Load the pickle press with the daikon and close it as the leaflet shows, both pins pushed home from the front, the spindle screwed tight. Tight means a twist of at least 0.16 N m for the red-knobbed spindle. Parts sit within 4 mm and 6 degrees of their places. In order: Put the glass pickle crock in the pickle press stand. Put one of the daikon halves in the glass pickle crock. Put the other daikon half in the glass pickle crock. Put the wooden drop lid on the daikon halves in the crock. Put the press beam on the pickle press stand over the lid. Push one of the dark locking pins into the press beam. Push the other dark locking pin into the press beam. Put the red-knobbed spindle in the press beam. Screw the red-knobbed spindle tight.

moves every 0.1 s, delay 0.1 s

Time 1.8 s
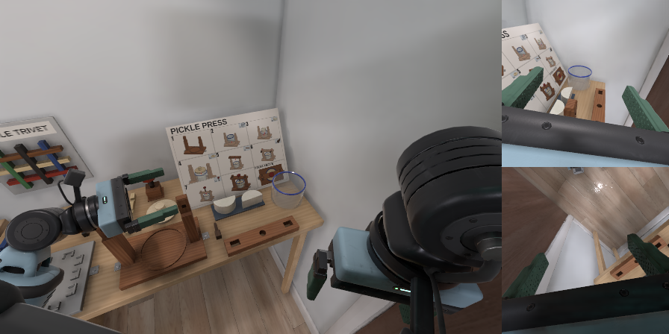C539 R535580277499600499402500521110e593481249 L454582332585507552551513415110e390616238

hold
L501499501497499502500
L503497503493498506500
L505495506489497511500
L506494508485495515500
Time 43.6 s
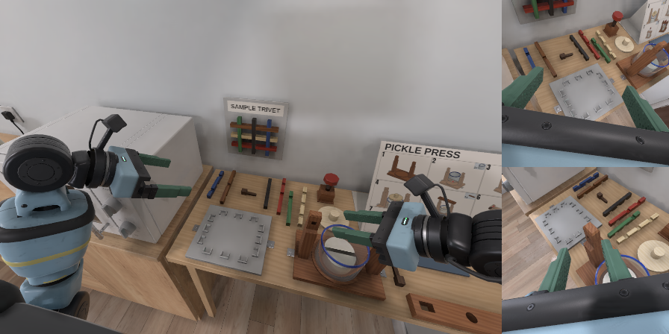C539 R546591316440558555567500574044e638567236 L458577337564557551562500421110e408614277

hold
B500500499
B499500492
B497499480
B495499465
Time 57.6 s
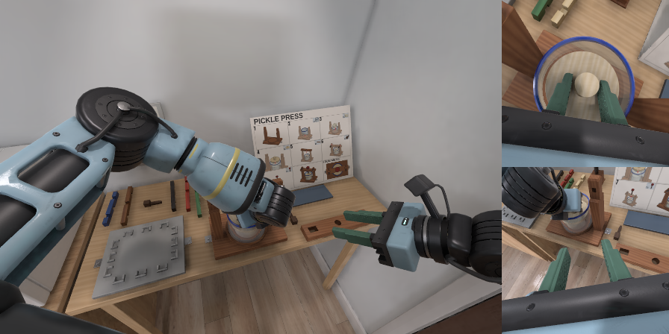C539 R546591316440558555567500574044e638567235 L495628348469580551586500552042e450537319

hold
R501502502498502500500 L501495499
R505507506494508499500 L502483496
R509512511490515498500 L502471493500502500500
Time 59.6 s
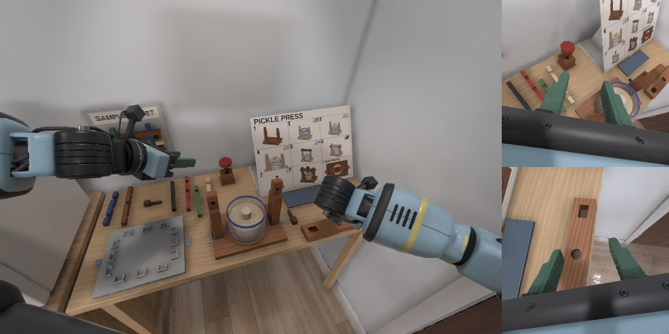C539 R574628348558576529548496412063e599573280 L459579353544557569585500447044e368528280

R511511511507520492500e471492517
R507508507505513495500e479495511
R503503503503506498500
R501500501501502499500
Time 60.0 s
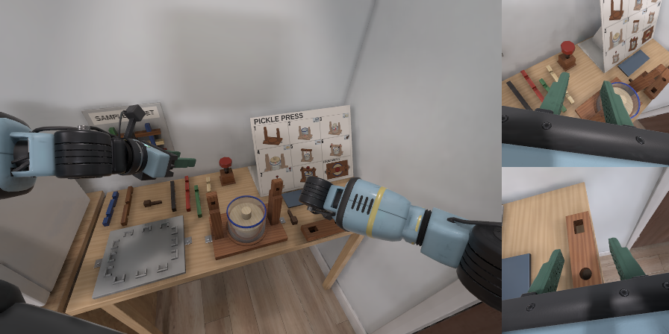C539 R578632351570568520528500404063e590570285 L459579353544557569585500447044e369528280

L500500500
hold
R500503501
R502510504e495499502
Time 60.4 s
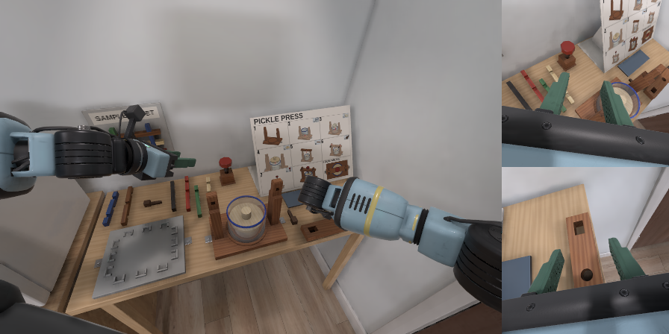C539 R578632351571568520527500404063e589570285 L459579353544557569585500447044e368528280

R503517508500499500500e491499504
R503519508
R503520506
R503517503
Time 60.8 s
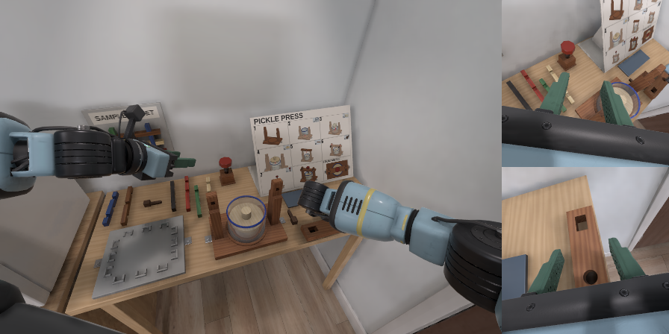C539 R579639354571568520528500404063e585571286 L459578353543557569585500447044e368528280

R503515502
R502515501
R502513500
R501507500
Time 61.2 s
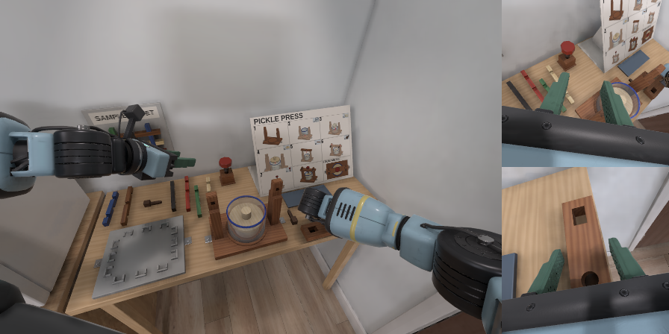C539 R580646355571568520528500404063e582575286 L459578353544557569585500447044e368528280

hold
hold
R500500500499500501473
hold
R500500500500500500500
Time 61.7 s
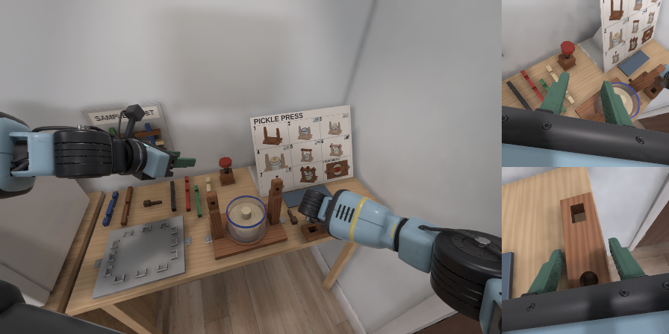C539 R580647355570568520528500404063e582576286 L459578353544557569585500447044e368528280

R500500500
R500497500
R500485500
R500474500
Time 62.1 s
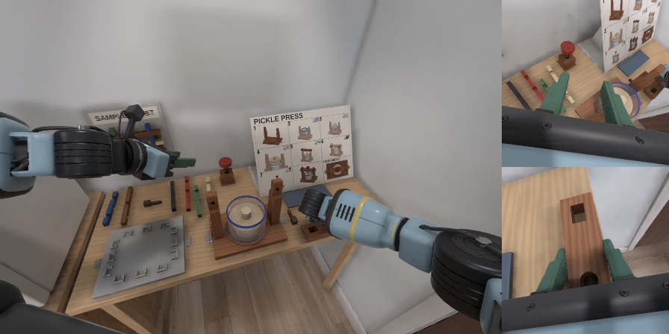C539 R581646354570569520528500404048e583574286 L459578353544557569585500447044e368528280

R500471500
R500476499
R500486500
hold
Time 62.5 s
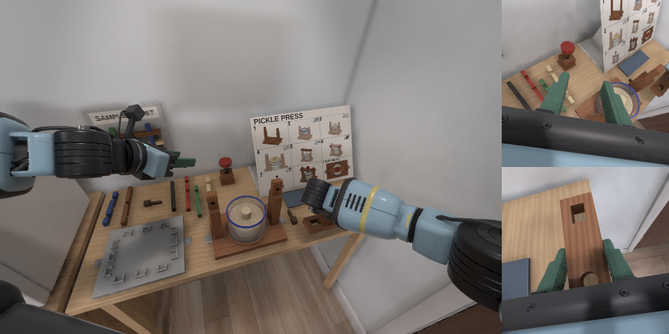C539 R580636355570568520528500404048e587570286 L459578353544557569585500447044e368528280

hold
hold
R494492500500492500500
R488485500500484500500
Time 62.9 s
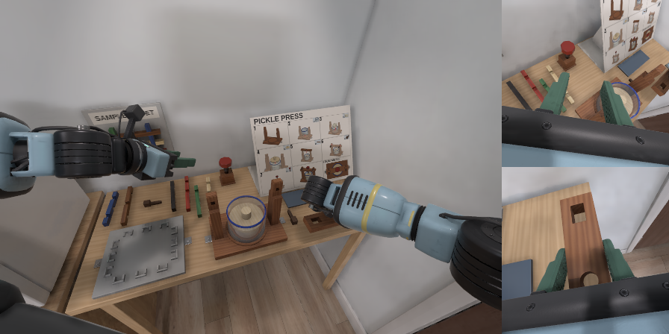C539 R580634355570568521529500404048e587569286 L459578353544557569585500447044e368528280

R483479499500478500500
R479476499500474500500
R476473499500472500500e523476493
R476473499499471499500
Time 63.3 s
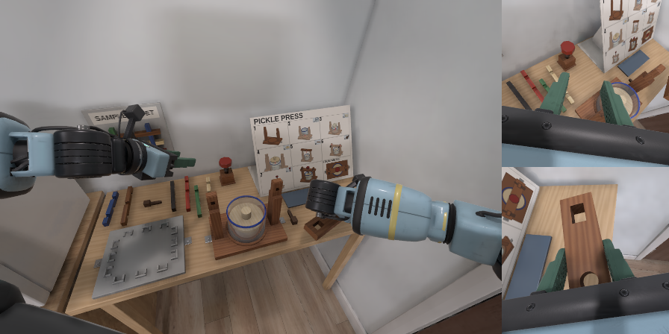C539 R572624355558568545561500421048e596563284 L459578353544557569585500447044e368528280

R476474498499471499500
R475474498500471500500
R475473498500471500500
R475473497500471500500e518479488
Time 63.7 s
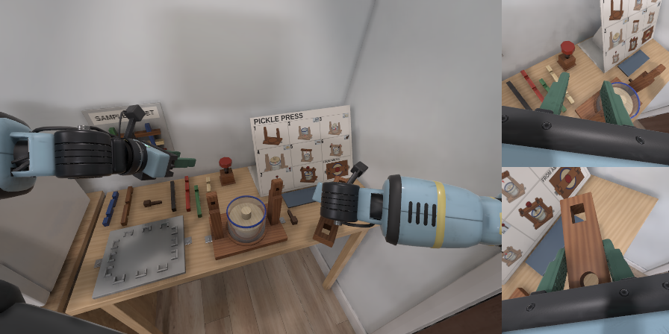C539 R561613354533568566590500456048e606553280 L459579353544557569585500447044e368528280

R474474496500471500500e517479488
R474474496499472500500e515481488
R474475495499472500500e513482488
R473474495500471500500e510482489
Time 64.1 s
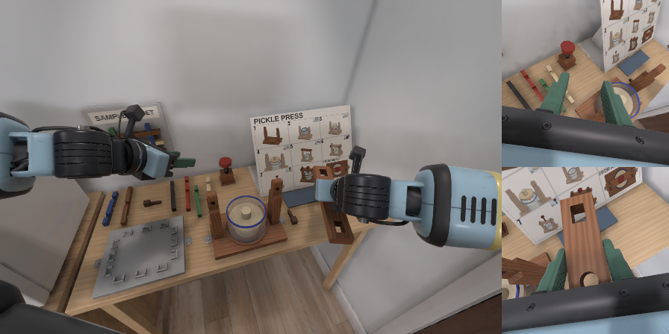C539 R550601352502568573600499498048e613544275 L459578353544557569585500447044e368528280

R471478493500471500500e508483491
R469480492500471500500e504483494
R468483492499471500500e500483497
R467485491499471500500e496482500
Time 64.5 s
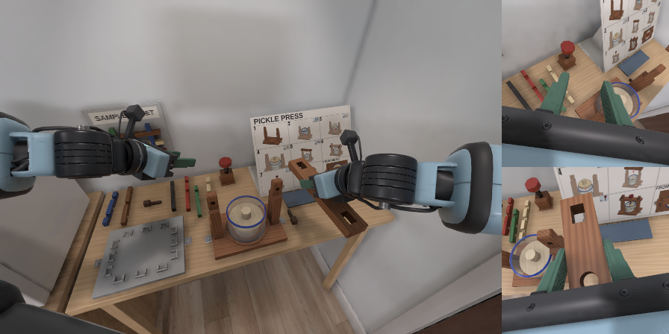C539 R537591349470568567591499542048e617537271 L459578353544557569585500447044e368528280

R466489490499472500500
R466493490500473499500
R466495490500473499500
R468498490500474500500e491519512
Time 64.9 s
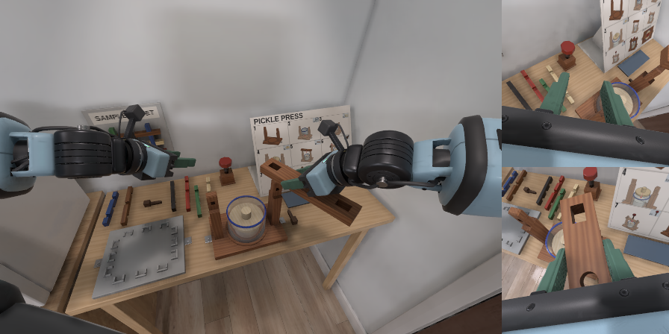C539 R522586345445568548566499575048e613530273 L459578353543557569585500447044e368528280

R468501490500473500500e490534514
R468505489500472500500
R467506488500471500500
R467510487500471499500
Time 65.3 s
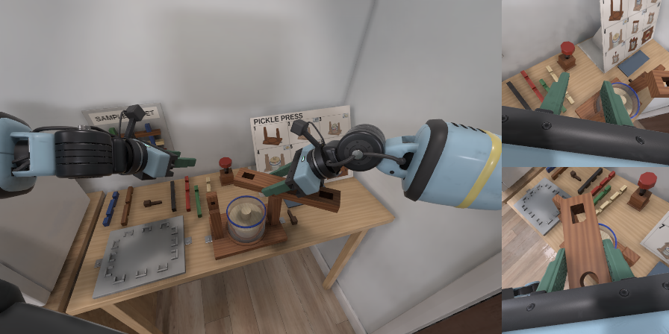C539 R507587340430568522530500596048e608541279 L459579353543557569585500447044e368528280

R467509488501471499500
R469510489500472499500
R474509490500475500500
R481506492500482500500
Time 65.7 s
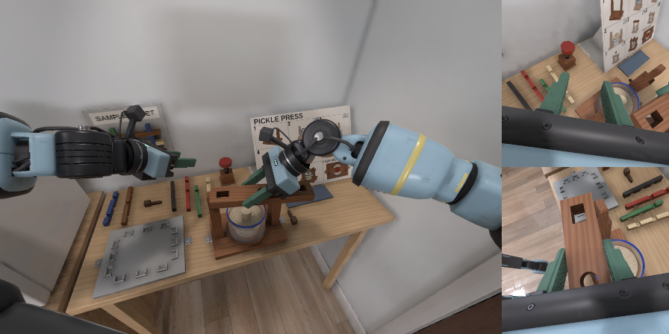C539 R493592334428568490486500599048e593552287 L459579353543557569585500447044e369528280

R489503495500489500500
R496501498
hold
hold
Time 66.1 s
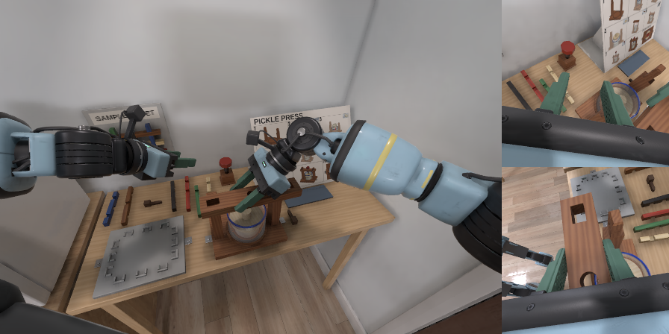C539 R489593332429568480473500596048e584555290 L459579353544557569585500447044e369528280

R500500503
R497500512500500499500
R493499522
R490499528499499500500
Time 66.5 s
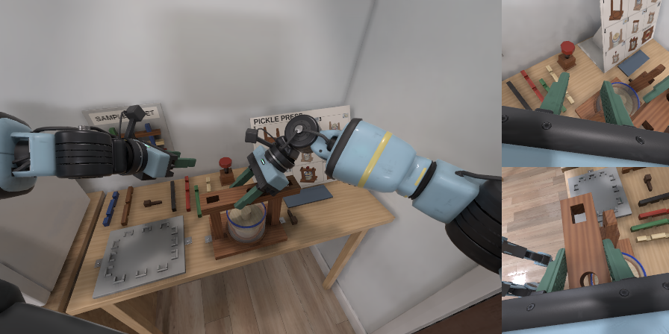C539 R488593336430568480472500596048e582555291 L459579353543557569585500447044e368528280

R490500528
R494505518
R498508508
R500509503
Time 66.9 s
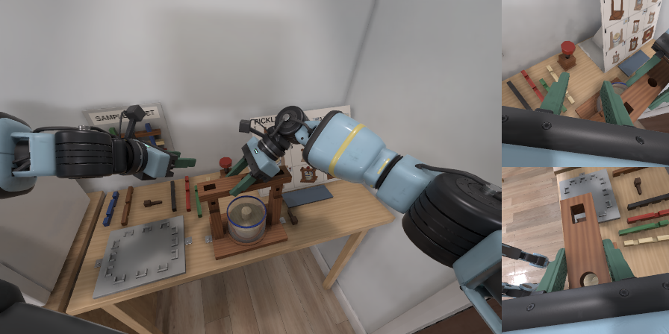C539 R485594345430568478472501596048e568555293 L459579353543557569585500447044e369528280

R500508501
R500509500
R500511501
R500514501
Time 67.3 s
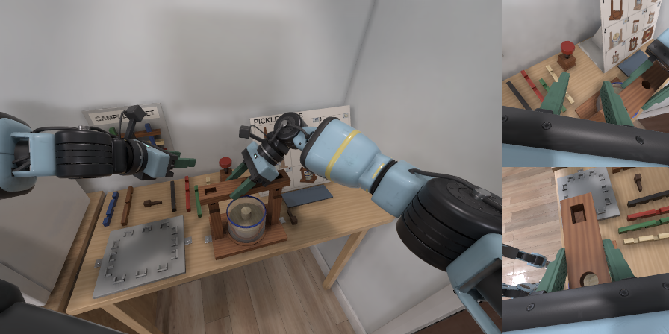C539 R485598346430568478472501596048e566557293 L459579353544557569585500447044e368528280

R500517501
R500519501
R500518501
R500515501
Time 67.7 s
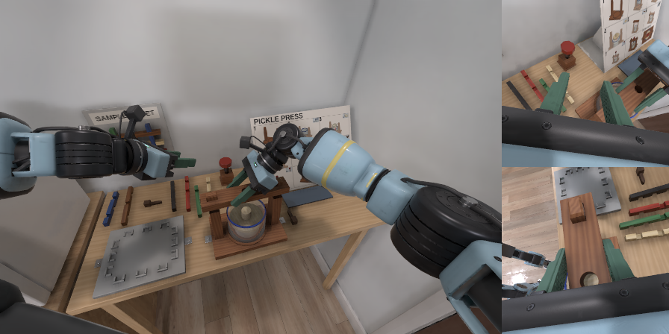C539 R485607346430568478472501596048e565562293 L459579353544557569585500447044e368528280

R499510501
R500504501
R500503501
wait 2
R500500501500500500500
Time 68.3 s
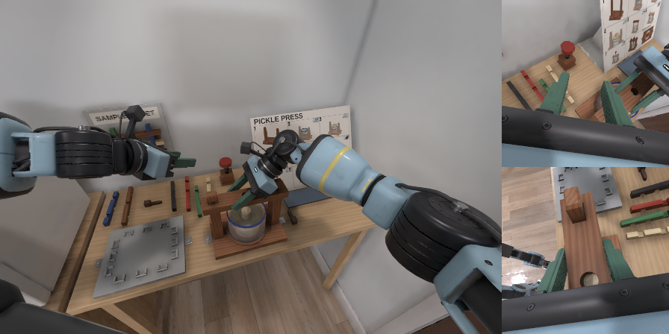C539 R485609346429567478472502596048e564563292 L459579353544557569585500447044e368528280

hold
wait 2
R500500500
hold
hold
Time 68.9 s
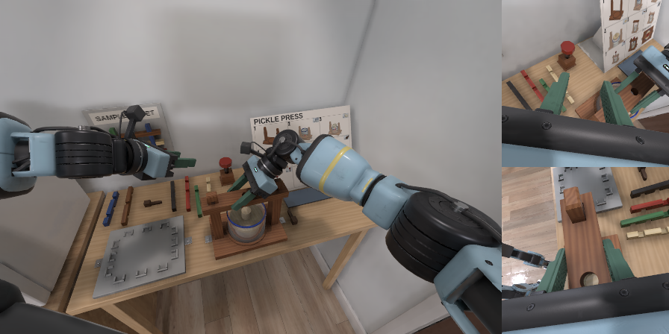C539 R485609345429567478472501596048e564563292 L459579353544557569585500447044e368528280

hold
R500500500500500500512
hold
hold
hold
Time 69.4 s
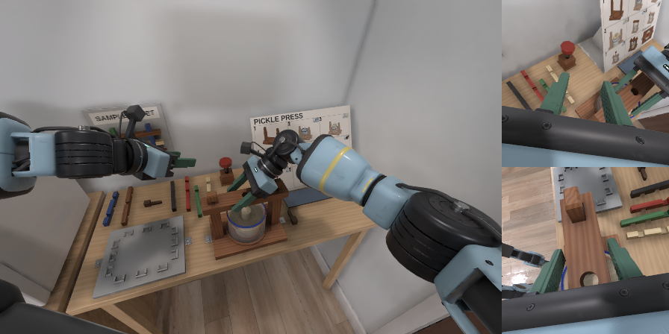C539 R485609345429567478472502596060e564563292 L459579353544557569585500447044e368528280

R500497500 L499501500499499499500
R499487501 L494506502495496495500e497508498
R500476501500500499500 L488511505490493491488e493515495
R502467499 L483517507485489488500e491520495
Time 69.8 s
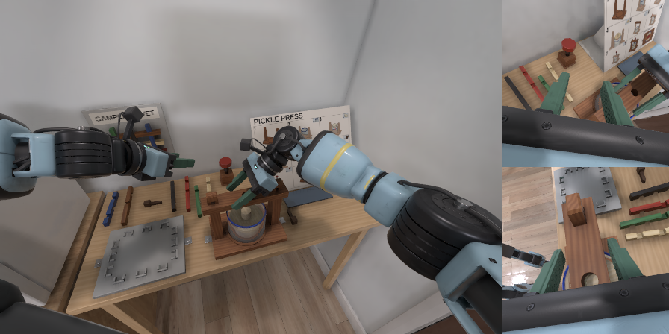C539 R484605346429567478472501596060e564562293 L457581354544559568587493451044e368530280

R509464497 L479522508481486485500e493522493
R524467494 L477523509479484484500e494519494
R537474491 L477523509479483485500e496516496
R545478489 L477523509479482486500e498511498
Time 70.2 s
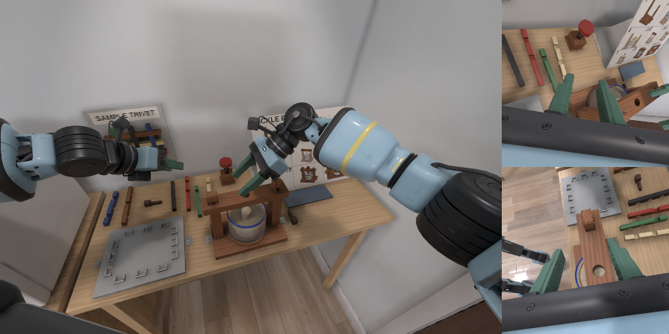C539 R492590344430568478472502596060e573554293 L448590358544568559590462477032e365538277

R546481489 L477523508480481487500
R537485491500500500500 L477522508480480487500
R524493494 L476524509479480488500
R511496497 L476522510480480489500
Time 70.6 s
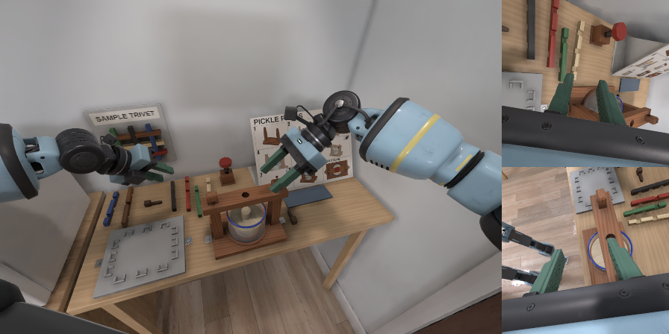C539 R509583341430568479472501596060e590551288 L437600362542576549580443519032e364542277

L476523509480479490500
R500500500 L476523508480478491500
L477522508480478491500
L477522509480477492500
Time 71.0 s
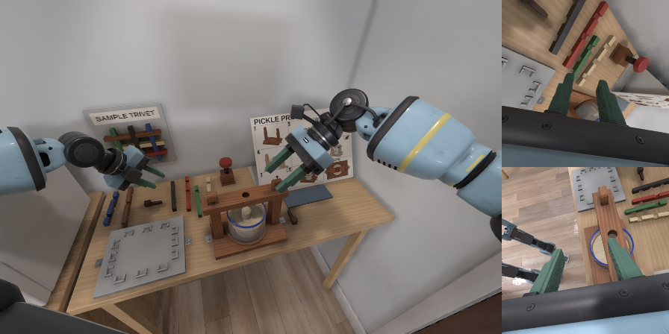C539 R511583340430568479472501596060e593550287 L427610365541583538558445560032e366543280

L477522509481477493500e510499515
L476523509481477494500
L476522509481476495500
L477522508481476497500
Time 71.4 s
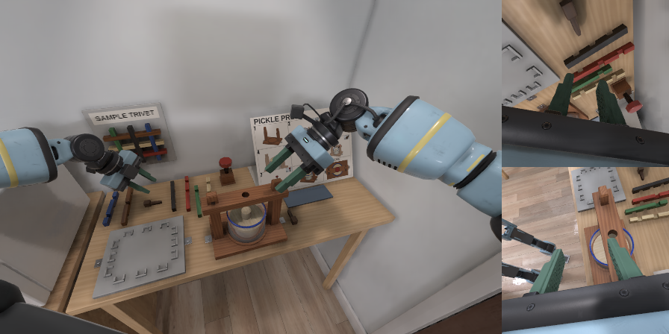C539 R511582340430568478472501596060e593550287 L416620369539589526526463589032e370543286

L477522508481476498500
L477521508482476498500
L479519508484478499500
L484514506488483499500
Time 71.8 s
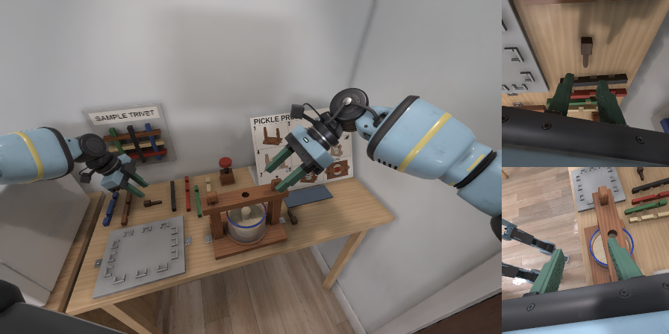C539 R511582340430568478472501596060e593550287 L406630373535593513489490599032e377547294

L489510504492488500500
hold
hold
hold
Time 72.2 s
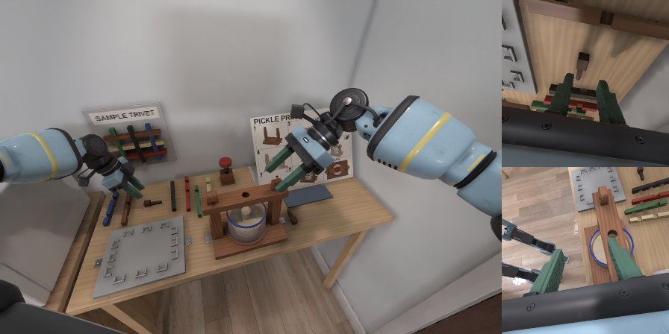C539 R511582340430568478472501596060e593550287 L402633374534594508475500597032e382550299

L502511497
L505522495
L505524497500501501500
L504520499
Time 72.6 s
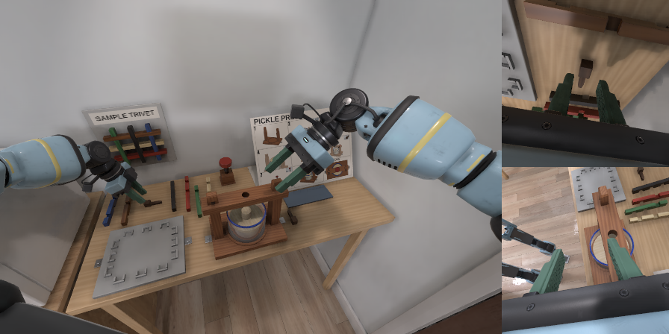C539 R511582340430568478472501596060e593550287 L404641373533594508475500597032e382554299

L502518500
L501516500
L501510500
hold
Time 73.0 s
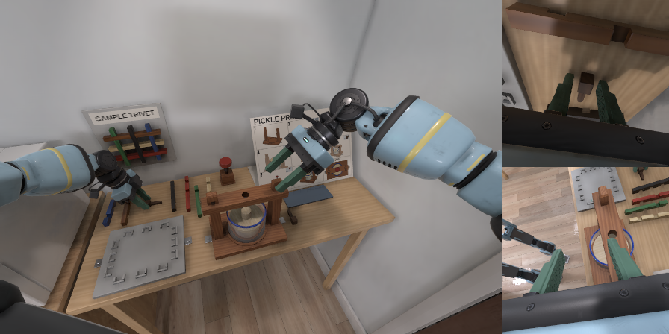C539 R511582340430568478472501596060e593550287 L405647372533594508476500597032e384557300

hold
L499500500500500500468
hold
hold
hold
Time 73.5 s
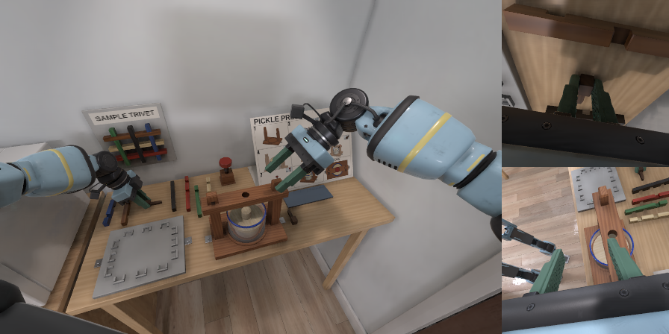C539 R511582340430568478472501596060e593550287 L404647373533594508476500597017e385558301

L500498500
L500488500
L500478500
L501474500
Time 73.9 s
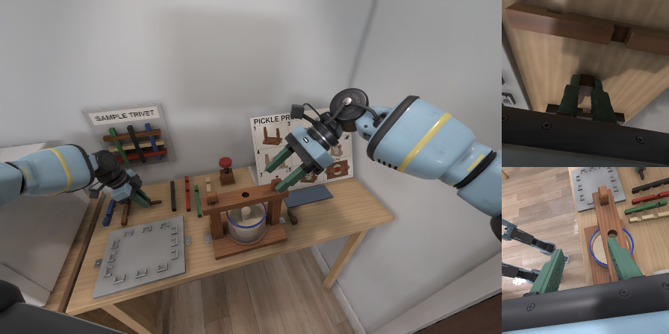C539 R511582340430568478472501596060e593550287 L404645372533594508476500597017e384556300

L500478499
L500487500
hold
hold
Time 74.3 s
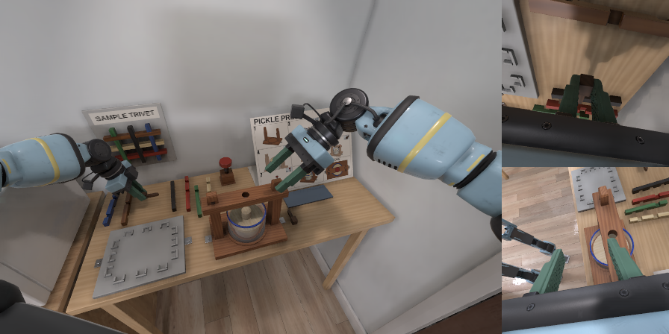C539 R511582340430568478472501596060e593550287 L404636373533594508476500597017e381552298

hold
L509494492e494489494
L519487483
L527481474
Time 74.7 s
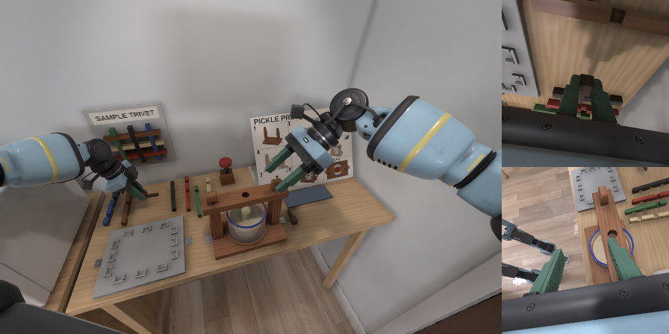C539 R511583340430568478472501596060e593550287 L406635371533594508476500597017e380550297

L532478469e480491479
L534477470500497499500e482492479
L532478471499492499500
L530479474499483500500
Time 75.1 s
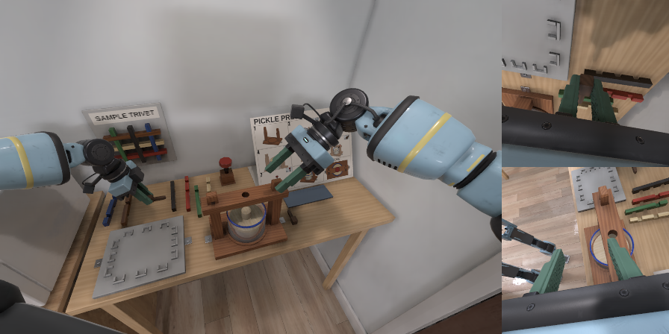C539 R511582340430568478472501596060e593550287 L419626359533594510474499596017e372545289

L527482477499476500500
L526482477499472500500
L525482477499471500500
L525482478499471500500
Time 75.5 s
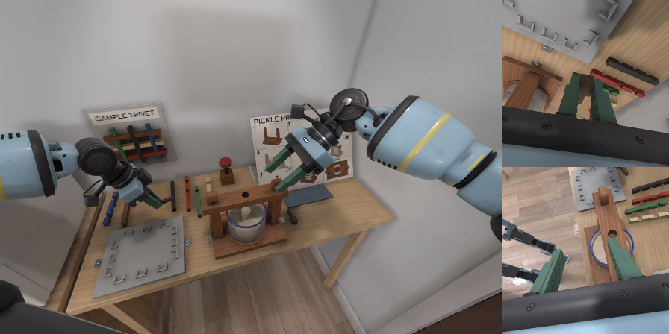C539 R511582340430568478472501596060e593550287 L432617348527594519444499583017e368541283

L525482478499471499500
L525482478499471499500
L525482477499471500500
L524482476498471500500
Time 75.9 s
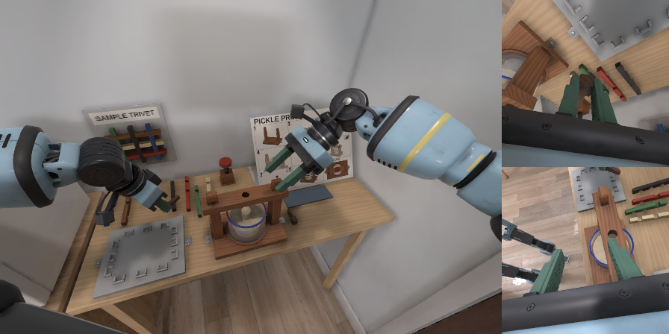C539 R511582340430568478472501596060e593550287 L443609338517594528414500551017e369539284

L525482476498471499500
L526483477499471499500
L527484478499471500500
L530487479499471500500
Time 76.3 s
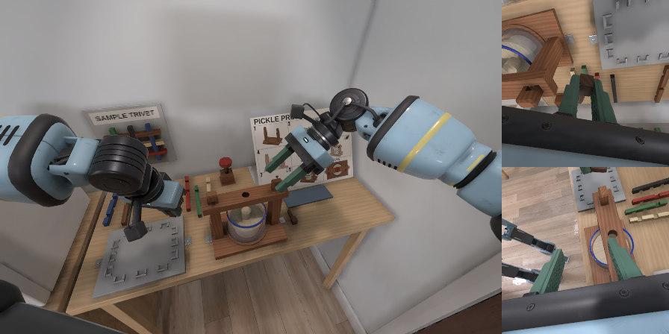C539 R511582340430568478472501596060e593550287 L454601328504595532400501510017e378533294

L534492481499473499500e546482530
L541499485499483499500e553487529
L545503489499493500500e553493526
L539506493e544498519
